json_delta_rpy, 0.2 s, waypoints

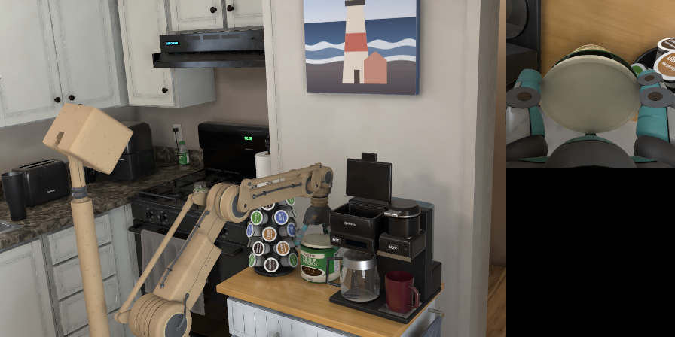R 731 -40 1014, -5 0 -100, 28 96 -2, 133, tips 0 -80 120, 67 39 120, -71 41 118. Camera -832 -1015 1737, 76 60 -25, 61 -79 -6

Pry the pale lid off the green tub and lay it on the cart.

{"arm": {"position": {"x": -0.5, "y": -0.1, "z": 9.5}, "rotation": {"roll": 0.1, "pitch": -1.0, "yaw": 0.0}, "grip": 0.93, "thumb": {"thumb_x": 0.0, "thumb_y": 3.2, "thumb_z": 1.3}, "index": {"index_x": -5.2, "index_y": -1.7, "index_z": 2.2}, "middle": {"middle_x": 6.2, "middle_y": -3.1, "middle_z": 3.1}}}
